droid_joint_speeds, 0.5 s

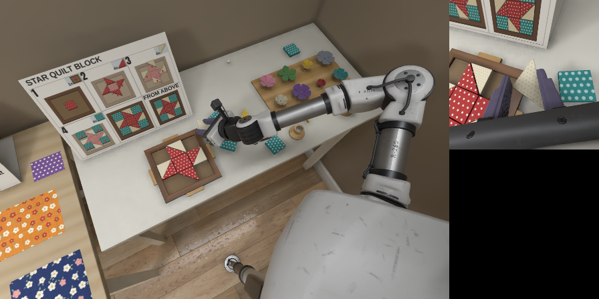R joints 7 105 -110 129 -144 39 77, 507 451 71, 18 72 -67, 97 -24 1, 36. Torso joints 614. Base. Camera 143 273 814, 38 10 -92, 32 -95 3

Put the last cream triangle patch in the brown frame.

[-0.16, -0.09, 0.05, 0.40, -0.17, 0.33, 0.14, 0.76, -0.005, 0.000, 0.000, 0.000]
